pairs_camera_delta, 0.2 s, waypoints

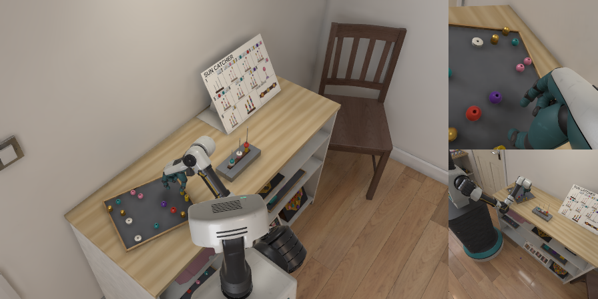R -185 143 1518, -4 79 61, -98 -15 13, 21, tips 15 22 124, 15 72 126, 6 43 74, -10 40 66, -21 39 60. Base. Camera 2063, 0 -70 -72

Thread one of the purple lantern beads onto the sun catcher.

position x=-30 y=+26 z=-6 rotation rx=+0.0 ry=-0.6 rz=-0.6 grip=-1 thumb thumb_x=+0 thumb_y=+1 thumb_z=+0 index index_x=+0 index_y=+0 index_z=+0 middle middle_x=+0 middle_y=+0 middle_z=+0 ring ring_x=+0 ring_y=+0 ring_z=+0 little little_x=+0 little_y=+0 little_z=+0 | base forward=+0 left=+0 turn_left=+0.0
